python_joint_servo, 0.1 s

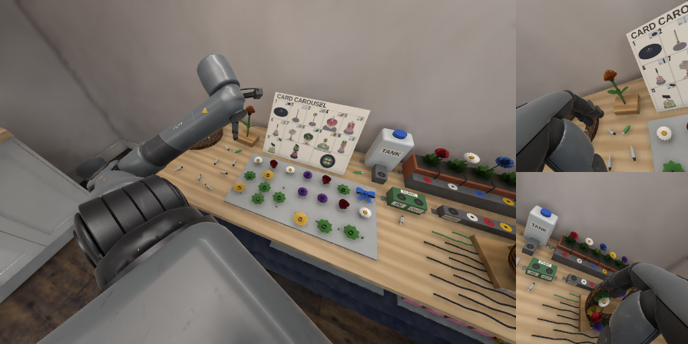R joints 30 79 2 126 74 -93 43, 520 -312 419, 0 0 -100, 100 0 0, 96, tips 17 -13 122, 29 106 123, 6 107 125, -18 107 121. L joints -14 59 26 139 39 -107 67, 405 465 300, 0 -1 -100, -63 -77 1, 96, tips 17 13 122, 29 -106 123, 6 -107 125, -13 -40 67. Torso joints 718. Base. Head 45 50. Camera 104 55 648, 46 46 -76, 71 -71 0
right.servo_j([0.516, 1.376, 0.029, 2.208, 1.297, -1.622, 0.756])
right.gripper.move(0.096)
right.move_thumb(0.017, -0.013, 0.122)
right.move_index(0.029, 0.106, 0.123)
right.move_middle(0.006, 0.107, 0.125)
right.move_ring(-0.018, 0.107, 0.121)
left.servo_j([-0.250, 1.037, 0.459, 2.429, 0.681, -1.871, 1.163])
left.gripper.move(0.096)
left.move_thumb(0.017, 0.013, 0.122)
left.move_index(0.029, -0.106, 0.123)
left.move_middle(0.006, -0.107, 0.125)
left.move_ring(-0.013, -0.040, 0.067)
torso.move(0.718)
base.move(0.000, 0.000, 0.000)
head.move(0.785, 0.871)

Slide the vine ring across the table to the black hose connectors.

right.servo_j([0.516, 1.377, 0.029, 2.208, 1.297, -1.623, 0.756])
left.servo_j([-0.368, 1.031, 0.569, 2.398, 0.670, -1.869, 1.210])
head.move(0.784, 0.871)
